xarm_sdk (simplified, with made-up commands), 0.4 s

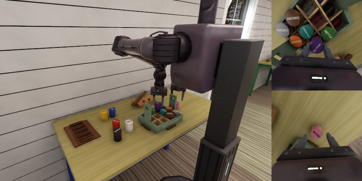R 322 -215 90, 0 0 -100, -70 -71 0, 68. L 332 -24 99, 0 0 -100, 71 71 0, 46. Base. Camera -340 669 575, 75 -55 -37, -60 -80 0
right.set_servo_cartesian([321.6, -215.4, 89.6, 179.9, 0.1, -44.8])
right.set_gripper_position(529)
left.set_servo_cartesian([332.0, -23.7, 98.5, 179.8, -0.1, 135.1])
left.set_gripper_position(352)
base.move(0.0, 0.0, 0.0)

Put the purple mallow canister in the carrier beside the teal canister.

right.set_servo_cartesian([321.6, -215.4, 89.7, 179.8, 0.0, -44.8])
left.set_servo_cartesian([331.9, -23.3, 70.7, 179.9, 0.0, 135.1])
left.set_gripper_position(306)
base.move(-0.1, 0.0, 0.0)
